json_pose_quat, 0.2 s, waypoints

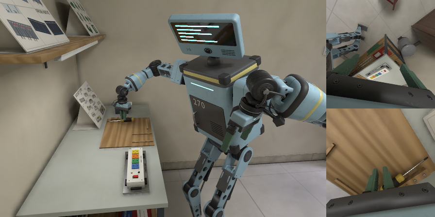R 341 -596 75, 0 0 -100, 60 -80 0, 14. L 340 401 363, 5 -25 -97, 98 18 0, 110. Base. Camera 881 819 715, -49 -79 -35, -85 52 2
{"right": {"position": [0.341, -0.596, 0.075], "rotation": [0.000, 0.949, 0.314, 0.000], "gripper": 0.014}, "left": {"position": [0.340, 0.401, 0.363], "rotation": [0.097, 0.633, 0.763, -0.081], "gripper": 0.110}, "base": [0.000, 0.000, 0.000]}

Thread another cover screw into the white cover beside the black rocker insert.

{"right": {"position": [0.328, -0.639, 0.075], "rotation": [0.000, 0.884, 0.467, 0.000]}, "left": {"position": [0.341, 0.401, 0.363]}}
